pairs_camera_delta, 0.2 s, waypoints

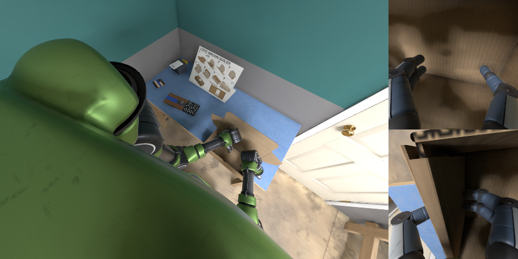R 365 282 868, 7 43 90, -75 -57 33, 21, tips 0 -15 125, 12 23 130, -12 23 130. L 208 116 942, 18 52 84, -73 -51 47, 105, tips 0 61 145, 12 -61 146, -12 -60 147. Base. Camera 1778, 0 -44 -90

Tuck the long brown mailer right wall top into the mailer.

R: position x=+2 y=+0 z=-4 rotation rx=-0.2 ry=+0.1 rz=+0.0 grip=-17 thumb thumb_x=+0 thumb_y=+6 thumb_z=-2 index index_x=+0 index_y=-11 index_z=-4 middle middle_x=+0 middle_y=-12 middle_z=-4 | L: position x=-2 y=+6 z=+9 rotation rx=-1.9 ry=+1.9 rz=-0.5 grip=+4 thumb thumb_x=+0 thumb_y=+3 thumb_z=+0 index index_x=+0 index_y=+0 index_z=+0 middle middle_x=+0 middle_y=+0 middle_z=+0 | base forward=+0 left=+0 turn_left=+0.0
